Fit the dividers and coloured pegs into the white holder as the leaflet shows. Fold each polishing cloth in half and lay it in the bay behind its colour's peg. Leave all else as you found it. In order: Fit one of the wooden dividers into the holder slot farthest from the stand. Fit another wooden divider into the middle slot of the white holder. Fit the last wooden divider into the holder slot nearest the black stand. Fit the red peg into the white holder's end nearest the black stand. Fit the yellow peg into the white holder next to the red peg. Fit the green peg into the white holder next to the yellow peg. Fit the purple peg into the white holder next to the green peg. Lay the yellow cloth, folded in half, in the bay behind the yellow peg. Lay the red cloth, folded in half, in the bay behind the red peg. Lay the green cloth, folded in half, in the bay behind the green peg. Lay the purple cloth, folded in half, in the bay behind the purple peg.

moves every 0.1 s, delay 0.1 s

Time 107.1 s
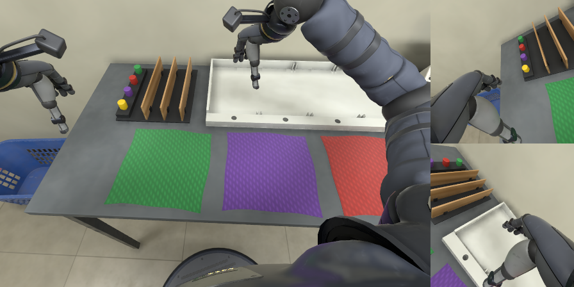C555 R520581364500600500468500595096t515488623i521606624m504606625r487607622l472604602e596571321 L419579328500600500532500405096t515512623i521394624m504394625r487393622l472396602e371561254 E481555

hold
E490496
E464486
E431472
E402460
E389455
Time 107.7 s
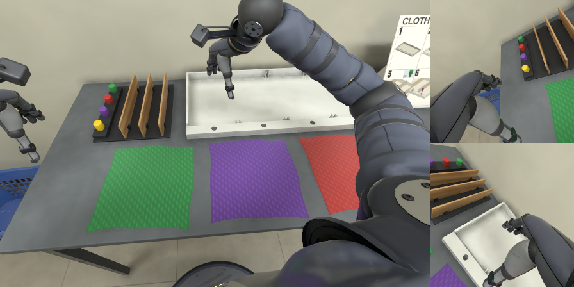C551 R496582365500600500452500588096t515488623i521606624m504606625r487607622l472604602e579572336 L404580311500600500548500412096t515512623i521394624m504394625r487393622l472396602e369562230 E471551

E396458
E422468
hold
hold
hold
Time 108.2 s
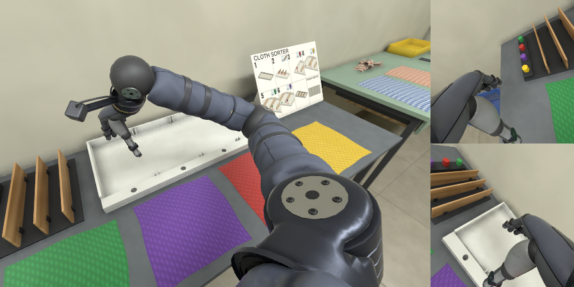C540 R439586349500600500419500558096t515488623i521606624m504606625r487607622l472604602e526576358 L378584260500600500581500442096t515512623i521394624m504394625r487393622l472396602e382566172 E446540

hold
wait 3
E505501
E522502
E549503
E581505
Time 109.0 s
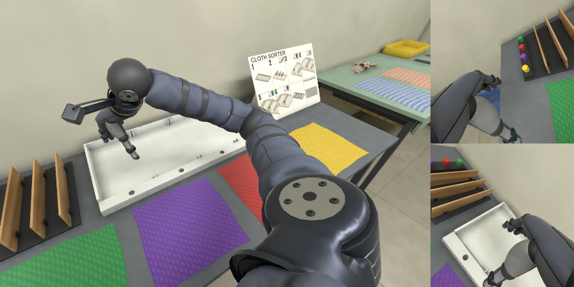C540 R441586349500600500420500559096t515488623i521606624m504606625r487607622l472604602e528576357 L379584262500600500580500441096t515512623i521394624m504394625r487393622l472396602e381566174 E446540

E611507
E635509
E651511
E659511
E658511
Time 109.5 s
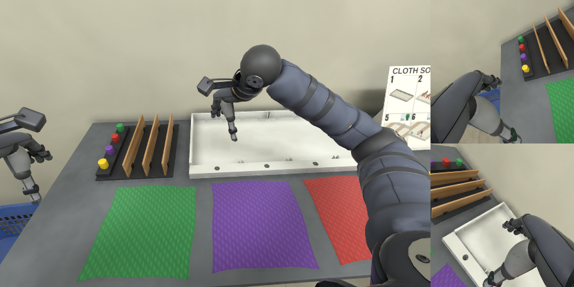C542 R518585362500600500466500594096t515488623i521606624m504606625r487607622l472604602e595575321 L417583324500600500534500406096t515512623i521394624m504394625r487393622l472396602e371565249 E480542

E648510
E629509
E603507
E571505
hold
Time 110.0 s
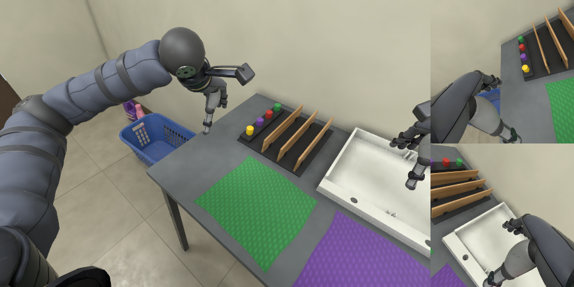C546 R605584313500600500541500591096t515488623i521606624m504606625r487607622l472604602e631574230 L506582355500600500459500409096t515512623i521394624m504394625r487393622l472396602e421564334 E524545

hold
hold
hold
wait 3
B500500499
B500500495
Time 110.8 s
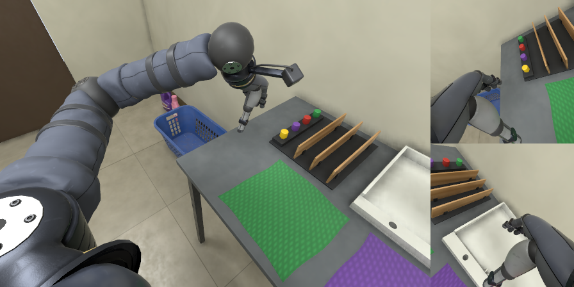C546 R615584298500600500553500585096t515488623i521606624m504606625r487607622l472604602e630574212 L523582353500600500447500415096t515512623i521394624m504394625r487393622l472396602e436564344 E532546

B500500488
B500500481
B500500474
R501500499 L501500499 B500500468
B500500461
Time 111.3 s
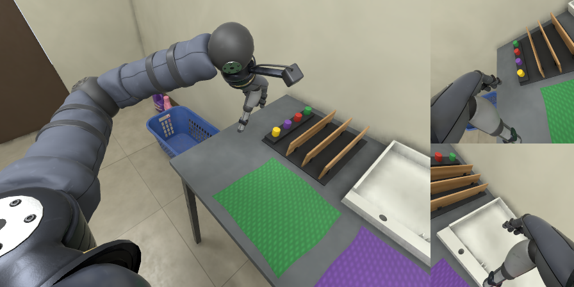C546 R615584298500600500553500585096t515488623i521606624m504606625r487607622l472604602e630574212 L523582353500600500447500415096t515512623i521394624m504394625r487393622l472396602e436564344 E532546

B500500456
R500500499 B500500450
L501499500 B500500445
B500500439
R501500499 B500500435
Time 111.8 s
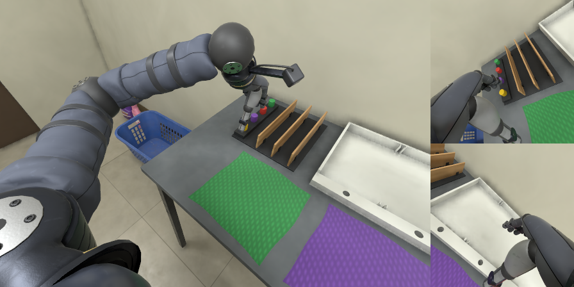C546 R615584298500600500553500585096t515488623i521606624m504606625r487607622l472604602e630574212 L523582353500600500447500415096t515512623i521394624m504394625r487393622l472396602e436564344 E532546

B500500431
L500500499 B500500427
B500500424
B500500421
B500500419
